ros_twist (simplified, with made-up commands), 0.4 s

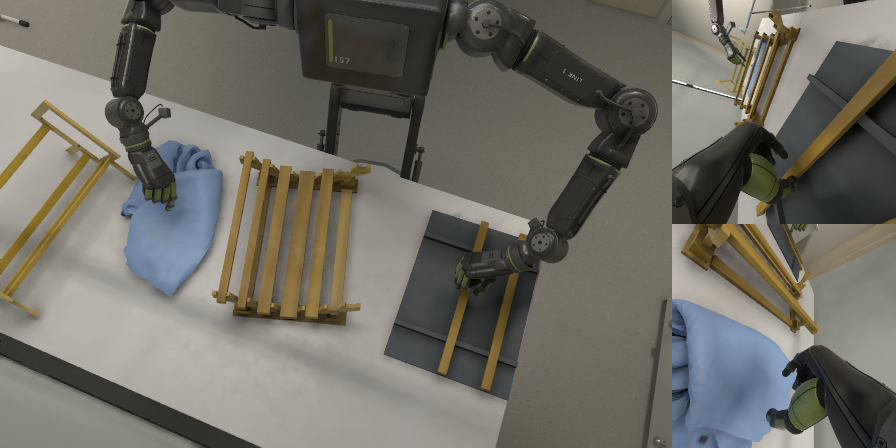R 354 -452 852, 39 -19 -90, 44 90 0, 34, tips 15 13 125, 15 80 125, 6 43 75, -10 40 67, -21 39 60. L 407 317 807, 42 -9 -90, 15 99 -3, 15, tips 15 -26 124, 15 -68 125, 6 -44 74, -10 -41 66, -21 -40 59. Base. Camera 889 120 2009, -43 -10 -90, -21 98 -1

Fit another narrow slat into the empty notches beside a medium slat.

right_twist: {linear: {x: 0.000, y: 0.000, z: 0.000}, angular: {x: 0.00, y: 0.00, z: 0.00}}
right_gripper: {position: 0.033}
right_thumb: {thumb_x: 0.000, thumb_y: 0.000, thumb_z: 0.000}
right_index: {index_x: 0.000, index_y: 0.000, index_z: 0.000}
right_middle: {middle_x: 0.000, middle_y: 0.000, middle_z: 0.000}
right_ring: {ring_x: 0.000, ring_y: 0.000, ring_z: 0.000}
right_little: {little_x: 0.000, little_y: 0.000, little_z: 0.000}
left_twist: {linear: {x: -0.001, y: -0.003, z: -0.039}, angular: {x: 0.02, y: 0.01, z: -0.01}}
left_gripper: {position: 0.016}
left_thumb: {thumb_x: 0.000, thumb_y: 0.000, thumb_z: 0.000}
left_index: {index_x: 0.000, index_y: 0.000, index_z: 0.000}
left_middle: {middle_x: 0.000, middle_y: 0.000, middle_z: 0.000}
left_ring: {ring_x: 0.000, ring_y: 0.000, ring_z: 0.000}
left_little: {little_x: 0.000, little_y: 0.000, little_z: 0.000}
cmd_vel: {linear: {x: 0.000, y: 0.000}, angular: {z: 0.000}}
